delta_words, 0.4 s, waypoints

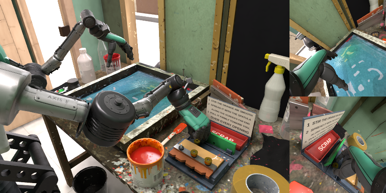R 154 558 630, -1 100 1, 80 2 -60, 12, tips 15 27 124, 16 65 125, 6 44 67, -10 41 59, -22 41 53. L -132 363 929, 0 100 0, -81 0 -59, 96, tips 15 12 123, 21 -106 124, 4 -106 125, -13 -107 122, -28 -104 102. Base. Camera 597, -3 51 86, 100 7 0

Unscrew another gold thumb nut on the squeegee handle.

R left 13 up 51 near 21 cw 8 open 5t501497500i500504500m500499506r500500503l500500503 L right 0 B500500500
